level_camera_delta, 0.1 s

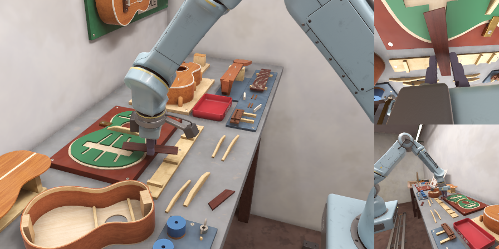R -75 434 666, -5 98 21, 8 -20 98, 24. Base. Camera 488, 1 49 87, 100 -2 0

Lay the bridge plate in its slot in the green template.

R448501516488515498495 B500500500
